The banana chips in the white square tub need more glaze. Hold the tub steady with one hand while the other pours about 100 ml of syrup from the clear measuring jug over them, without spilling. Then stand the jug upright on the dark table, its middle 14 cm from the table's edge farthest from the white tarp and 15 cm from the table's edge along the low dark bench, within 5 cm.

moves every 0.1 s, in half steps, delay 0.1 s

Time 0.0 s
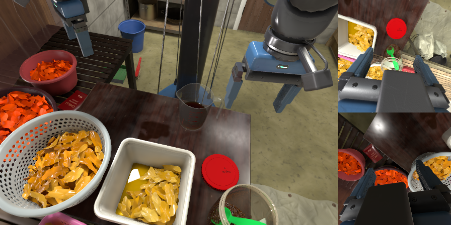C552 R441588376500600499562500421094e471552447 L549581317499600495600501493094e572541394

hold
R500504500 L500504500
R500516500e500516500 L500516500e500516500
R502530501e500534500 L502530501e500534500
R502542501e500544500 L502542501e500544500
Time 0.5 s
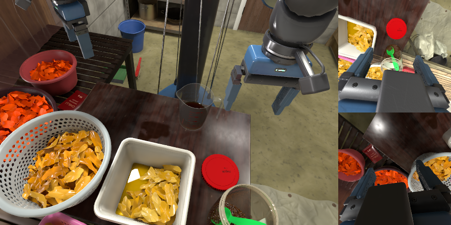C552 R441591376500600499562500421094e471554447 L549584317499600495600501493094e572542394

R500550500e500544503 L500550500e500544503
R500550500e500542503 L500550500e500542503
R500544500e502540501 L499544502e500540500
R500538500e500540500 L499538502e500540500
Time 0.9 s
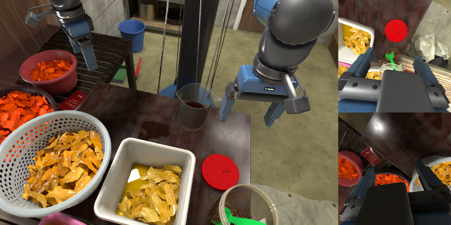C552 R441602376500600499562500421094e472563447 L549594317499600495600501493094e572552395

R499538502e500540500 L500538500e500540500
R500538500e500540500 L500538500e500540500
R500538500e500540500 L500538500e500540500
R500536500e500540500 L500536500e500540500
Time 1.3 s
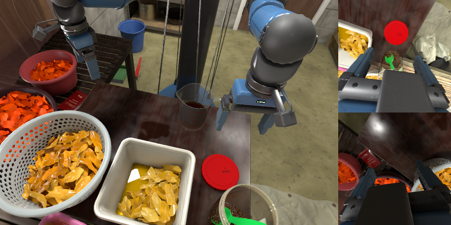C552 R441610376500600499562500421094e472572447 L549603317499600495600501493094e572561395

R500528500e500540497 L500530500e500538497
R500516500e500528497 L500516500e500526497
hold
hold
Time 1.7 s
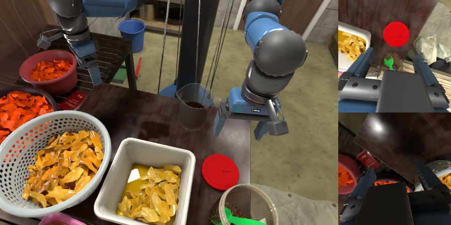C552 R441616376500600499562500421094e471580447 L549608317499600495600501493094e572568394

hold
hold
R503500500 L502500501
R509500491498504499500 L506496499500496500500
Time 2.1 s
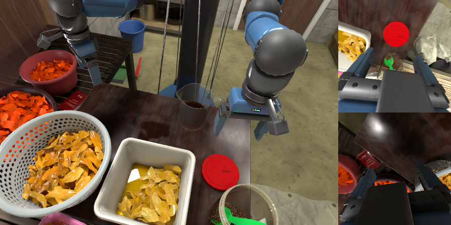C552 R441615376500600499562500421094e471580447 L549608317499600495600501493094e571568394

R517498480494508498497 L513492499502490501497
R533498465490516497500 L522490501503482502500
R548498451485524497500 L529492504505476504500
R558498441482528494500 L532502511506470505500
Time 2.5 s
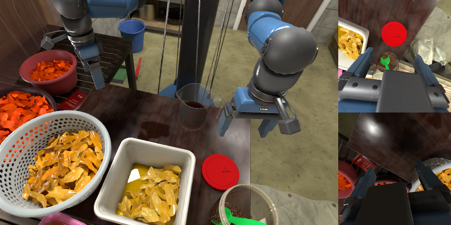C552 R447615370501600494554494416093e472580446 L553607317498600497600502503094e573568394

R563498437480528493497 L527510517507468508500
R563502437480530490500 L523516522506468509497
R565504438478530489497 L520520527506468509500
R562504442479530487500 L516526532507468508497
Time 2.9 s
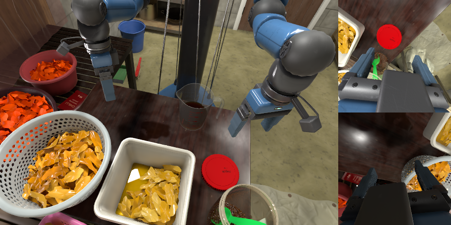C552 R461616356504598479533479408085e475580444 L558609321492600500596508528088e576570396

R563508444479528487497 L515526533507468508500
R560510445478528486500 L514528535507466510497
R559514446479528485497 L510528537507466510500
R555516448479526485500 L507528538507468510497
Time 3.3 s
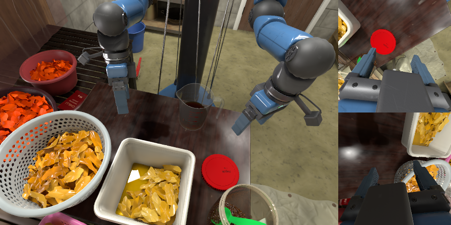C552 R475618344507593463509462408079e478580444 L562615328485599503585512552082e580574403

R551520451476526485497 L506528539509470511500
R543522457478522486500 L503526540510470510497
R536520464478518489497 L502524541510468510500
R524516473483514493500 L501524543510468510497
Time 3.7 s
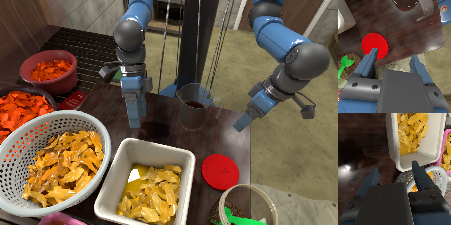C552 R485622334508584447488448415073e480580444 L563621337476597504569514571076e583578412

R515512483489508495497 L501524543510468510500
L498522543512470511497
R501502498498502499497 L497520545512470511500
R500500500 L497518545512470511497
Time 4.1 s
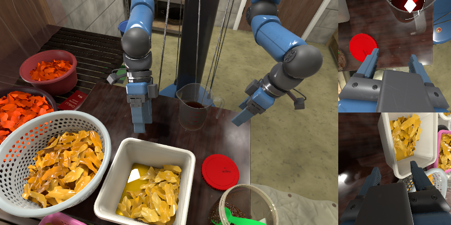C552 R488624330508580441481443420067e481580445 L562627348466594505546512588070e585581424

R500500503500500500497 L495516544512470511500
L494516542513470509497
R500500500500500500497 L494514542513470509500
L493512540513472509497
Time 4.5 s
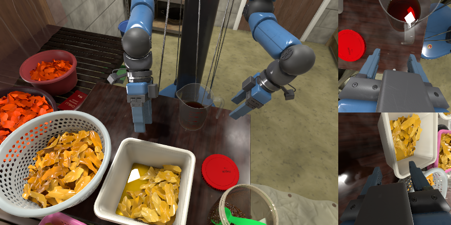C552 R488624331508580441481443420061e481580445 L561630356458591505526506596064e585582432

R500500500500500500497 L494508535510476510500
L496506526508482506497
L498504516505490504500
L498502506502496501500
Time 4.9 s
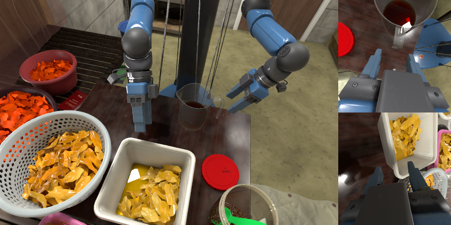C552 R488624330508580441481443420058e481580445 L560632363452588504509501600058e585583440

hold
hold
hold
L493504502500500500497
L486512502500500500493
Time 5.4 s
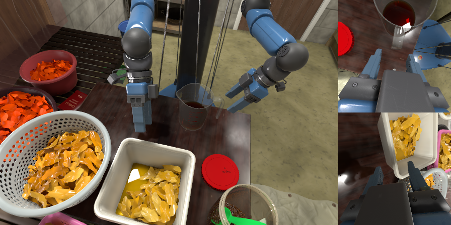C552 R488624330508580441481443420058e481580445 L560632363452588504508500600058e585583441

L475524504
L466530505500500500488
L465532504
L468528504499498502484
